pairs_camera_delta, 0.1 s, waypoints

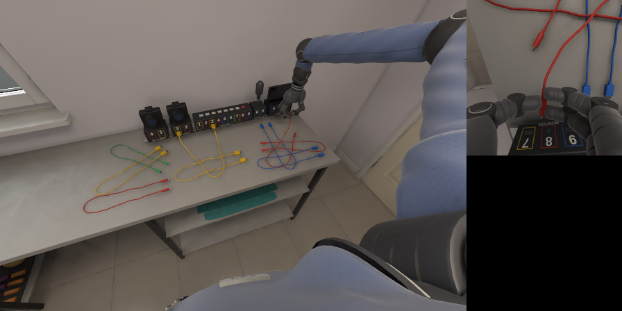R 320 -230 1039, 2 58 81, -99 11 -5, 2, tips 0 -15 159, 15 8 160, -15 12 160. Base. Head -19 49. Camera 710, 0 -65 -76

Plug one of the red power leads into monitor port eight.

position x=-4 y=-12 z=+20 rotation rx=+0.1 ry=-6.5 rz=-6.0 grip=-2 thumb thumb_x=+0 thumb_y=+6 thumb_z=-4 index index_x=+0 index_y=-5 index_z=-3 middle middle_x=+0 middle_y=-5 middle_z=-3 | base forward=+0 left=+0 turn_left=+0.0 | head pan=+0.3 tilt=+0.0
